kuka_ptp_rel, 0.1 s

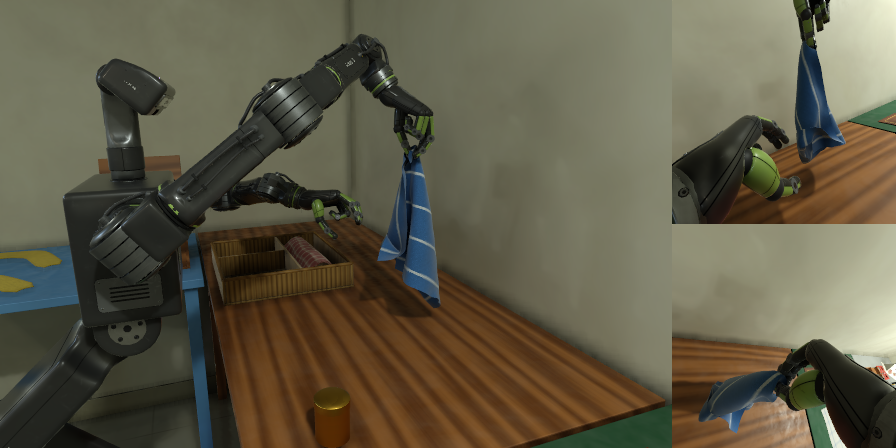R joints 128 6 -100 50 86 -99 70, 588 -89 403, 1 0 -100, 84 -54 0, 0, tips 16 41 123, 23 54 125, 6 53 124, -10 43 56, -22 42 51. L joints 74 55 -69 131 32 -49 85, 486 63 214, 36 -56 -74, -86 12 -50, 52, tips 15 -13 124, 23 -80 125, 6 -80 125, -10 -40 66, -22 -39 59. Torso joints 314. Base. Camera 135 -969 488, 29 93 -24, 95 -31 -2

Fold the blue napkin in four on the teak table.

L: GRIP(52.4)
